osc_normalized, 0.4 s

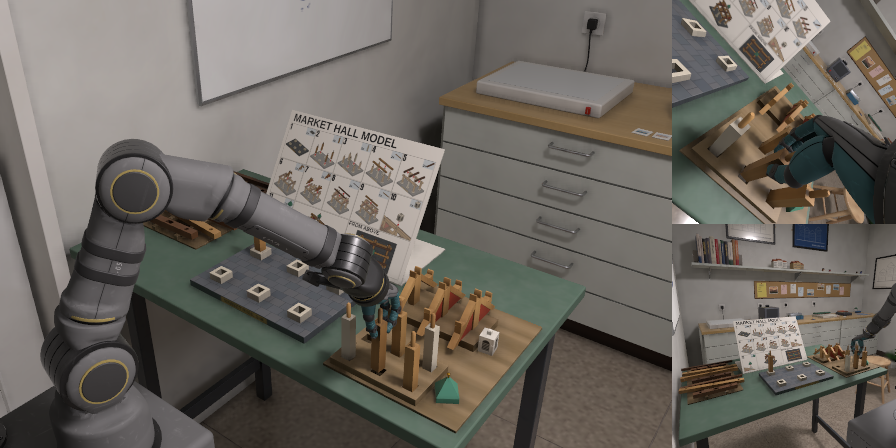R 466 -195 110, 0 0 -100, 100 0 0, 14, tips 13 25 104, 18 52 105, 3 51 106. Base. Camera -295 -701 803, 69 54 -48, 62 -79 0

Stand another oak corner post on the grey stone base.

[0.003, 0.016, 0.536, 0.004, 0.003, 0.001, 1.00, 0.000, 0.000, 0.000, -0.001, -0.008, 0.000, 0.000, 0.000, 0.000, 0.000, 0.000, 0.000]
